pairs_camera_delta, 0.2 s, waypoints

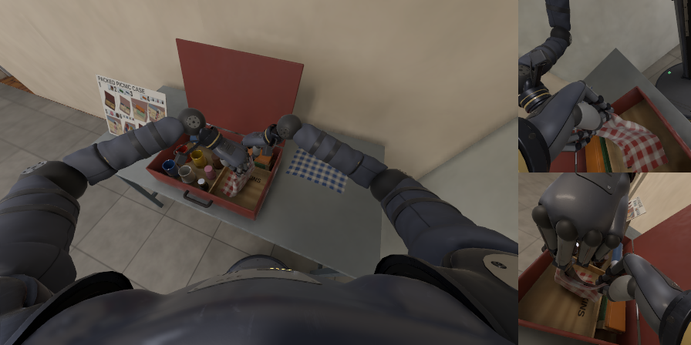R -37 -53 670, -13 59 79, -88 -44 18, 0, tips 14 40 125, 25 48 125, 6 50 126, -10 43 56, -22 42 51. L -69 0 601, 12 49 86, -91 -29 29, 0, tips 14 -41 124, 25 -48 125, 6 -42 123, -10 -43 56, -22 -42 51. Base. Head -3 58. Camera 726, 0 -53 -85

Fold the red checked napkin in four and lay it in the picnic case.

R: position x=+9 y=+10 z=+7 rotation rx=+0.1 ry=+0.2 rz=-0.2 thumb thumb_x=+5 thumb_y=+37 thumb_z=-20 index index_x=-7 index_y=-17 index_z=-8 middle middle_x=-2 middle_y=-19 middle_z=-12 ring ring_x=+0 ring_y=+0 ring_z=+0 little little_x=+1 little_y=-1 little_z=+1 | L: position x=+9 y=+11 z=+7 rotation rx=+0.6 ry=-0.2 rz=+0.2 grip=+1 thumb thumb_x=+5 thumb_y=-32 thumb_z=-17 index index_x=-7 index_y=+17 index_z=-9 middle middle_x=-2 middle_y=+11 middle_z=-8 ring ring_x=+0 ring_y=+1 ring_z=+0 little little_x=+0 little_y=+0 little_z=+1 | head pan=+0.0 tilt=-0.1
